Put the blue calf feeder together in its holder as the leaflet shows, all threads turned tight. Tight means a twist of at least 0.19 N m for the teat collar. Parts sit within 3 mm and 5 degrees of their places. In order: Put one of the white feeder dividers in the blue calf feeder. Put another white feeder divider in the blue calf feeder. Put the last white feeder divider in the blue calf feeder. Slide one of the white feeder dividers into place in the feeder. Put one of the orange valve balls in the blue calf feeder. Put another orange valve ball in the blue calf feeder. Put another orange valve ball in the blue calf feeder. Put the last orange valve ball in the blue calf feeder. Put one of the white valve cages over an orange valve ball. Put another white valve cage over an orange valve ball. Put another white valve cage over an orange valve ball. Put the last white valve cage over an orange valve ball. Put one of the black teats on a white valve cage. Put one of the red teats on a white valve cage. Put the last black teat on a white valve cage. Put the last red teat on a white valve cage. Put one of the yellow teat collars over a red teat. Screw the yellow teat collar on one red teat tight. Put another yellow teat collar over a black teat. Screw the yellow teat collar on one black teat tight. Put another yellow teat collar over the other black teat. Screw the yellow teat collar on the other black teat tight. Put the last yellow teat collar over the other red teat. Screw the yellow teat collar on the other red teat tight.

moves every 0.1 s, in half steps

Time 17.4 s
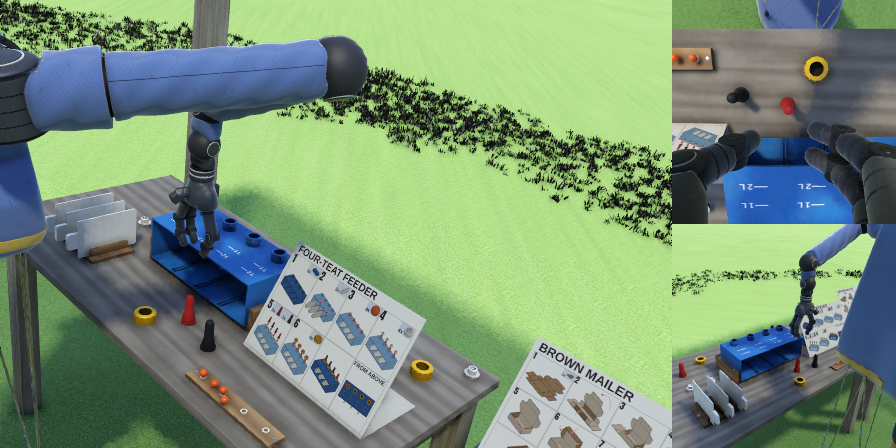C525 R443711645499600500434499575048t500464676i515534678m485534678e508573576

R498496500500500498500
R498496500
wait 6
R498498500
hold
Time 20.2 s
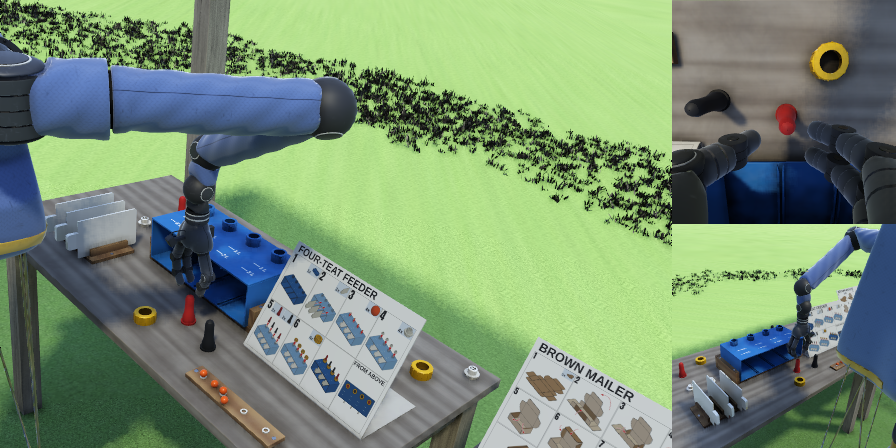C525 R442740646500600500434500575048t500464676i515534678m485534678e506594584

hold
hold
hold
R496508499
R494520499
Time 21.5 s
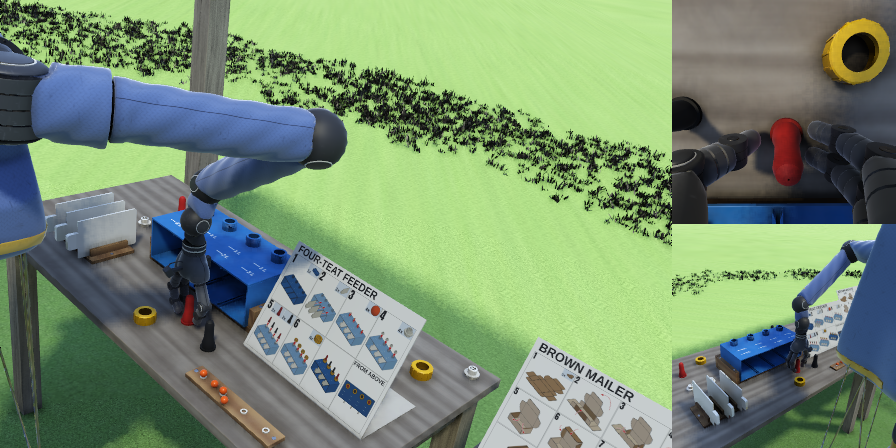C525 R441762646500600500434500575048t500464676i515534678m485534678e504611587

Re498502502
hold
hold
hold
R498498500t500504500i500496500m500496500
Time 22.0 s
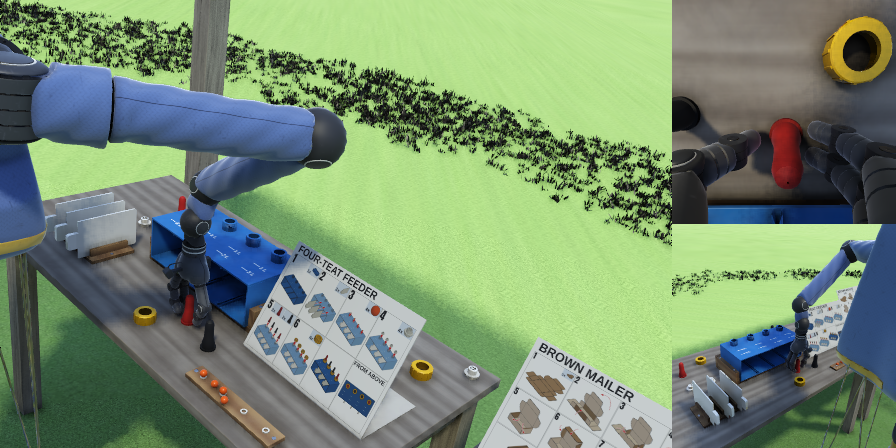C525 R441763646500600500434500575048t500464676i515534678m485534678e504611587

Rt500505500i500495500m500495500
Ri500495500m500495500
Rt500505500i500495500m500495500
Rt500505500i500495500m500495500
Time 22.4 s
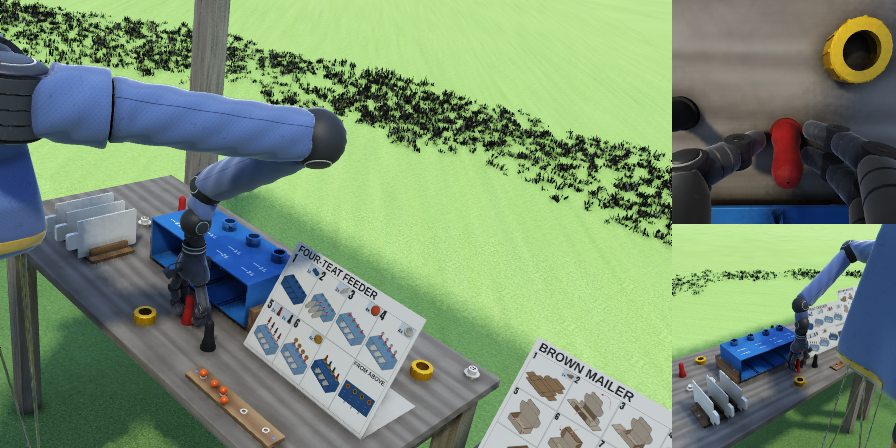C525 R441763646500600500434500575036t500470676i515528678m485528678e504611587

Ri500495500m500495500
Rt500505500i500495500m500495500
Rt500504500i500495500m500495500
Rt500504500i500495500m500495500
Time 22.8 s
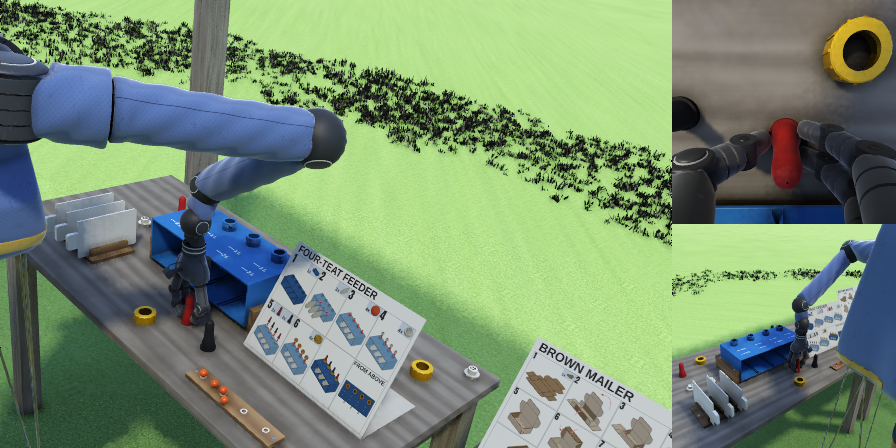C525 R441763646500600500434500575024t500475676i515523678m485522678e504611587

Rt500504500i500495500m500495500
Rt500499500i500499500m500495500
Rt500501500i500499500m500499500
Rt500504499i500497499m500498499
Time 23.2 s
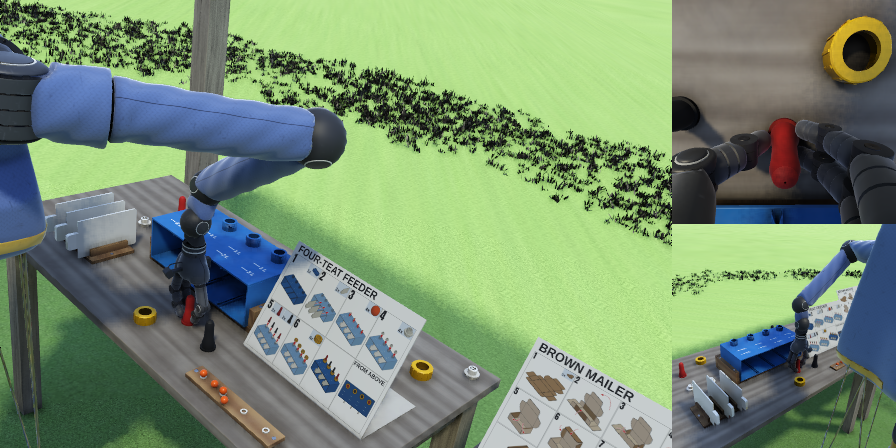C525 R441763646500600500434500575023t500475677i515521678m485519678e504611587

Rt500507498i500496499m500498499
Rt500505499
Ri500496499m500497499
Rt500504499
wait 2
R502486498t500505499i500495499m500496499
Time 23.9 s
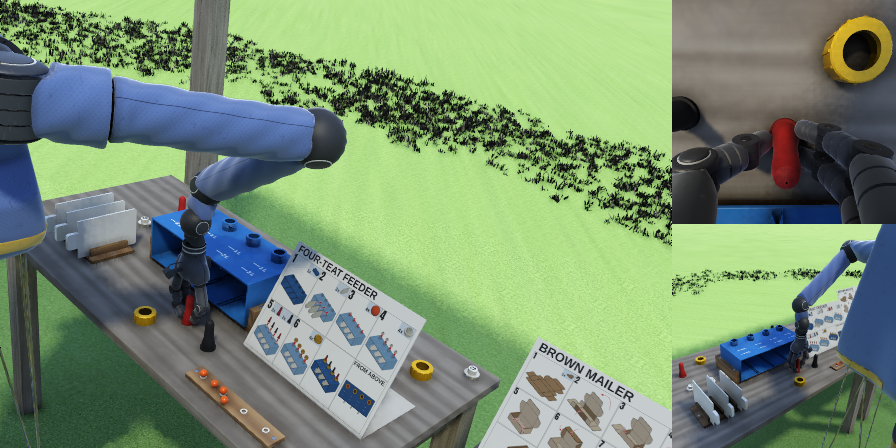C525 R441763646500600500434500575020t500477677i515520678m485520678e504611587

R509476492
R526472483t500505498e517484460
R544474472i500495498e526504426
R561488463e527514412
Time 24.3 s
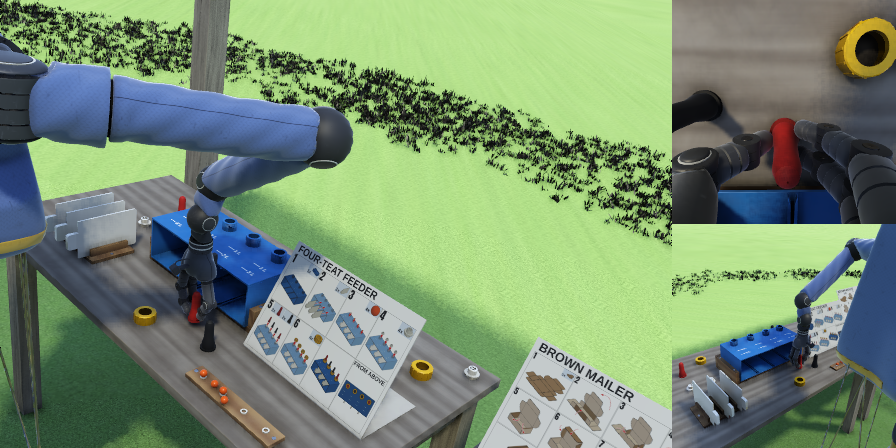C525 R447758643500600500434500575019t500478677i515520679m485519678e508609578

R564508460t500506498m500496499e521508425
R549518469e512508451
R529520481e507508470
R511516492
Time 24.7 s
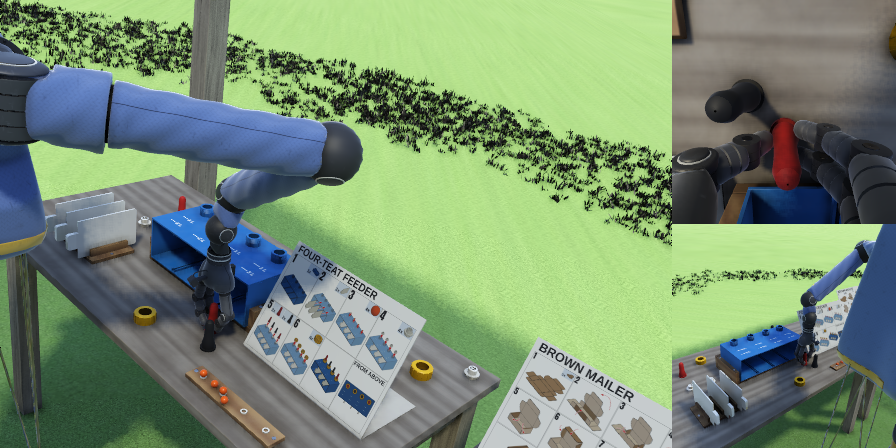C525 R458761636500600500434500575019t500478676i515519678m485519678e511610567

R502508498t500504499i500496499m500497499
R498502500t500501500i500499500m500499500
Rt500499500i500501500m500501500
Rt500498500i500502500m500502500
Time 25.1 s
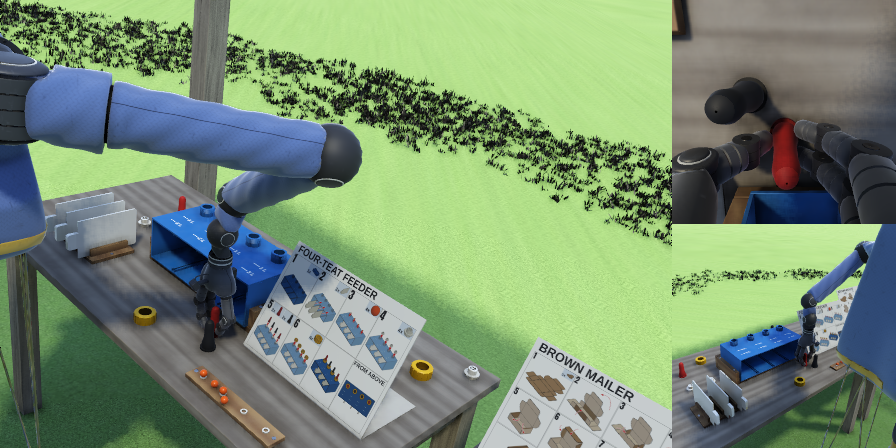C525 R459763636500600500434500575020t500477677i515520678m485519678e511611566

Rt500497500i500504500m500504500
Rt500496500i500505500m500505500
Rt500488500i500512500m500513500
Rt500490500i500511500m500512500
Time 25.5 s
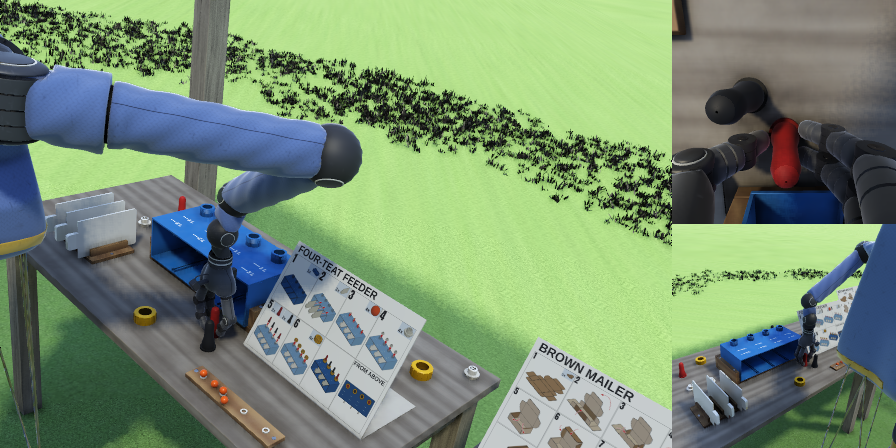C525 R459762636500600500434500575032t500471677i515526678m485525678e511611566

hold
hold
hold
hold
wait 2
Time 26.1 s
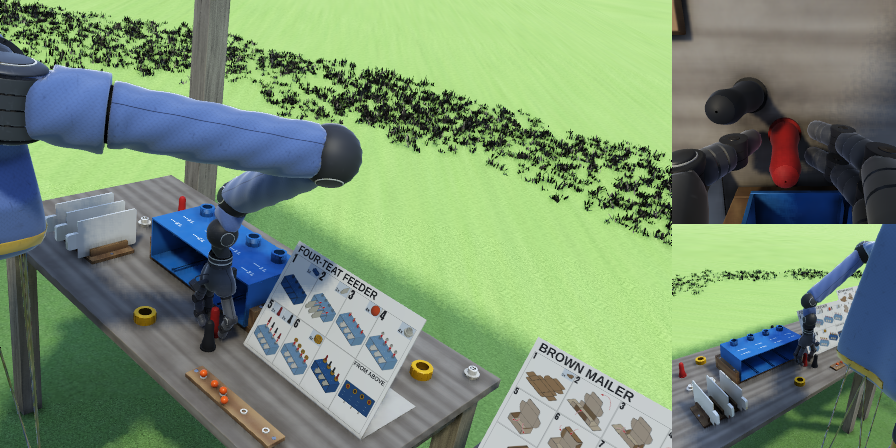C525 R459762636500600500434500575047t500464677i515534678m485534678e511611566

R498484498
R498464498
R496438501
R496418503e507444491
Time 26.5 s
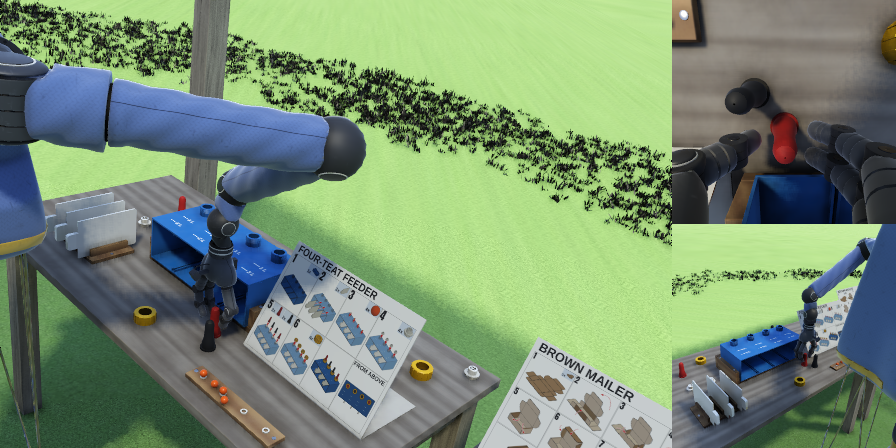C525 R459755636500600500434500575047t500464677i515534678m485534678e512607565

R497406507500502498500
R494404513502504498500
R489408528503506495500e500444510
R484418545505510491500t500505500i500495500m500495500
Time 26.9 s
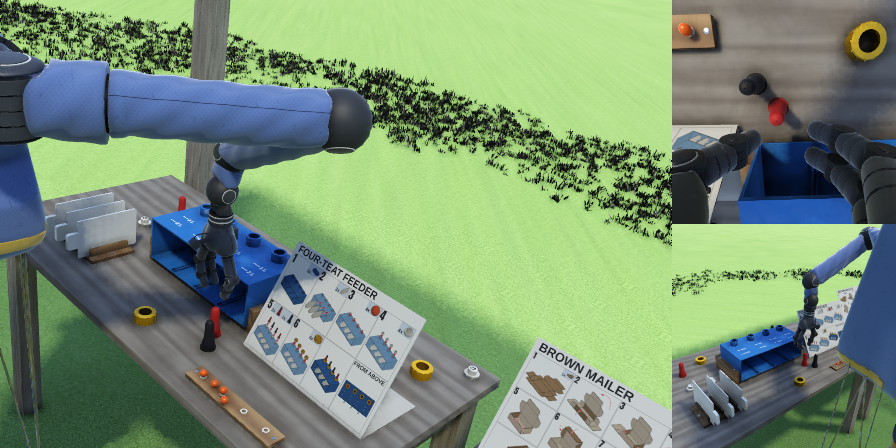C525 R458735639502600503436499577047t500464677i515534678m485534678e513593564

R479428565508514486500t500511500i500494500m500489500
R477442575509516484500t500506500m500495500
R474454586511518482500t500506500i500494500m500494500e471476588
R471466590513518481500t500501500i500499500m500499500e461478602
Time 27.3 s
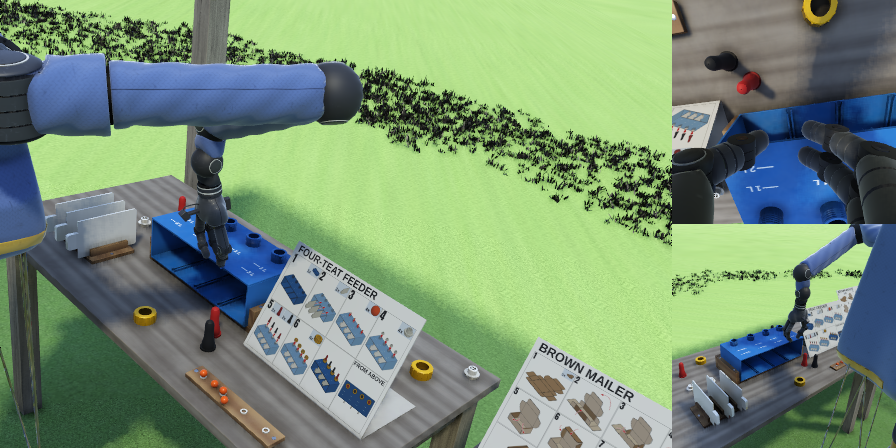C525 R453721658516598510447500585031t500473677i515527678m485526678e508586580

R469474593513520480500t500504499i500497499m500496499
R469480593512520478500t500502500i500497500m500498500
R472484594510520476500t500503499i500497499m500497499
R470486595510520476500t500505498i500495499m500496499e419496628
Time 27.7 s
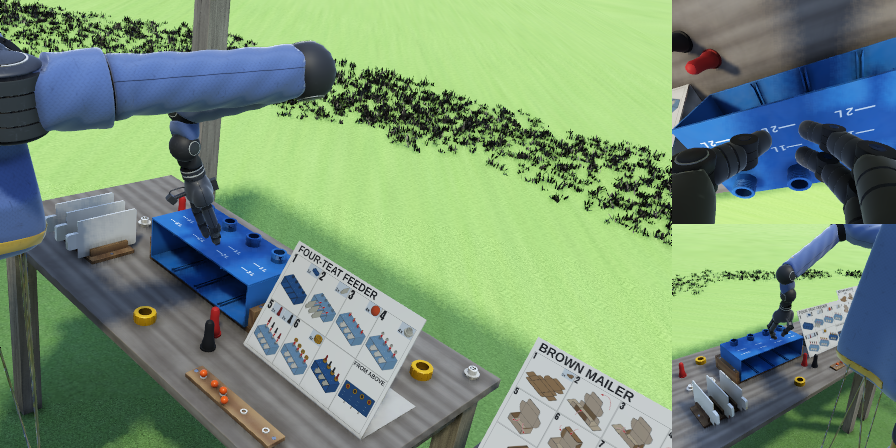C525 R449718676531594513459500591026t500476676i515525678m485524678e495583607

R469488593508520478500t500499500i500499500m500500501e413494621
R472488584508518478500t500498501m500501501e413498608
R479490565507514483500e424488586
R485494541504508489500e438472562
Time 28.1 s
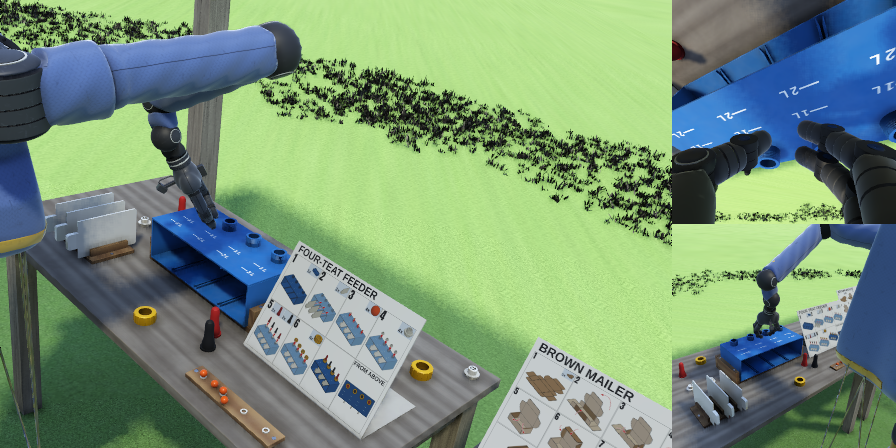C525 R444716694546588513472500596025t500475677i515523678m485523678e476581630

R493496517501504494500e467478530
Re486494513
R500498500
hold
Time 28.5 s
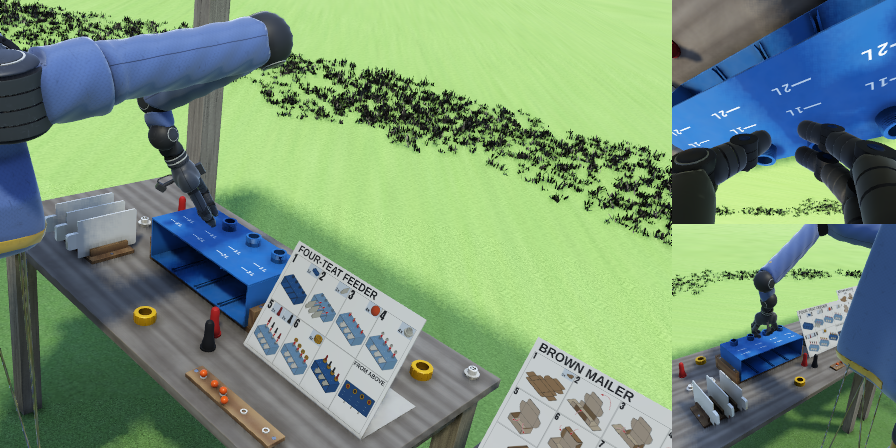C525 R443716696548587513474500597026t500475677i515523678m485523678e471577635

hold
hold
B498500503
B492499513
